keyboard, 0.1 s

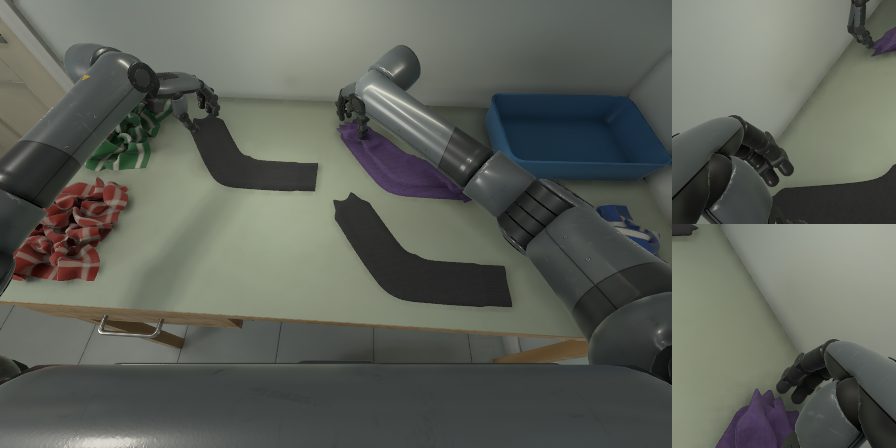R 43 535 595, 1 100 1, -49 -1 87, 59, tips 17 9 123, 27 85 125, 6 85 124, -16 85 121. L -307 489 561, 6 100 8, -50 10 -86, 43, tips 17 -17 123, 26 -76 125, 6 -77 124, -15 -77 121. Base. Head 0 60. Camera 1369, 0 87 50, 100 0 0

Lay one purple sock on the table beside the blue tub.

R> f2 s1
